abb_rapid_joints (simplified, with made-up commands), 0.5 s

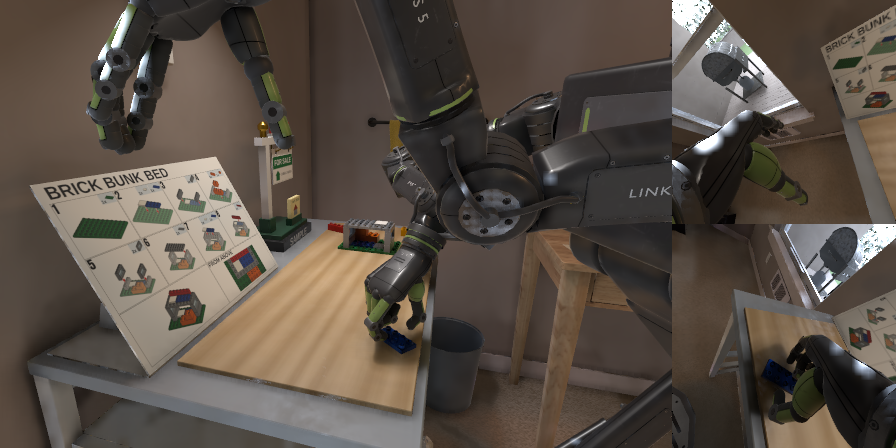R joints 66 43 -94 132 28 -70 69, 365 -66 18, 0 1 -100, 88 48 0, 28, tips 17 17 107, 16 76 108, 6 44 74, -10 40 66, -21 39 60. L joints 75 -23 16 84 -31 -115 -13, 582 135 337, 0 0 -100, -100 0 0, 96, tips 15 12 123, 21 -106 124, 4 -106 125, -13 -107 122, -28 -104 102. Torso joints 344. Base. Camera 510 443 348, -9 -96 -27, -100 9 0
T_ROB_R: MoveAbsJ [65.5,43.3,-94.1,132.0,28.4,-70.2,68.7], v10, fine, tool0;
T_ROB_R: g_MoveTo 27.7;
T_ROB_R: Set_thumb [16.6,17.4,106.5];
T_ROB_R: Set_index [16.2,76.4,107.9];
T_ROB_R: Set_middle [6.1,43.7,73.8];
T_ROB_R: Set_ring [-9.6,39.9,65.8];
T_ROB_R: Set_little [-21.3,39.1,59.9];
T_ROB_L: MoveAbsJ [75.1,-23.4,15.9,84.0,-31.4,-115.4,-13.4], v10, fine, tool0;
T_ROB_L: g_MoveTo 96.0;
T_ROB_L: Set_thumb [15.0,12.0,123.1];
T_ROB_L: Set_index [21.1,-105.6,124.2];
T_ROB_L: Set_middle [3.9,-106.2,125.3];
T_ROB_L: Set_ring [-12.6,-106.9,121.5];
T_ROB_L: Set_little [-28.2,-104.4,102.2];
Set_torso [344.0];
Set_base [0.0,0.0,0.0];

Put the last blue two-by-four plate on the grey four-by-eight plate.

T_ROB_R: MoveAbsJ [64.9,43.2,-94.2,130.4,28.0,-68.8,68.1], v20, fine, tool0;
T_ROB_R: Set_thumb [16.6,17.7,106.5];
T_ROB_R: Set_index [16.2,76.5,107.8];
T_ROB_R: Set_middle [6.1,43.6,73.8];
T_ROB_R: Set_ring [-9.7,39.9,65.8];
T_ROB_R: Set_little [-21.1,39.1,60.0];
Set_base [0.0,-0.1,0.0];
